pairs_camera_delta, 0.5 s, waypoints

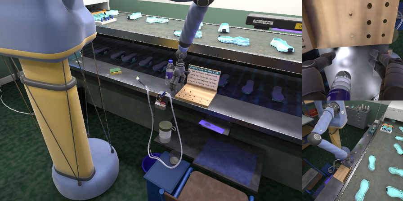R 209 -110 1580, -2 83 55, -62 43 -66, 100, tips 0 -62 177, 15 60 178, -15 60 178. Base. Camera 1562, 1 -83 -55

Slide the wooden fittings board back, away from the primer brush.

position x=-1 y=+9 z=+7 rotation rx=+0.1 ry=+0.0 rz=+0.0 grip=+1 thumb thumb_x=+0 thumb_y=+0 thumb_z=+0 index index_x=+0 index_y=+0 index_z=+0 middle middle_x=+0 middle_y=+0 middle_z=+0 | base forward=+0 left=+0 turn_left=+0.0
